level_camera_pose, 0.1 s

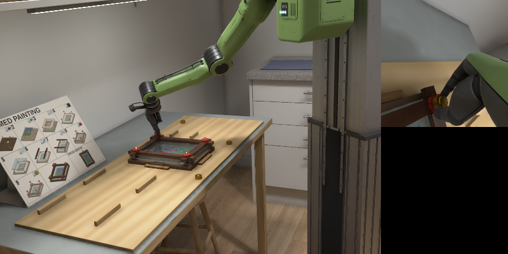R -181 567 1769, 23 97 6, -25 0 97, 9, tips 14 30 124, 15 63 125, 7 45 63, -10 42 56. Base. Camera 648, -2 30 95, 100 7 0
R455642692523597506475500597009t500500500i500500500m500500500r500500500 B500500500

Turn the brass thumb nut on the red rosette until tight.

R455642693519598498514500599000t503516495i502487496m500500501
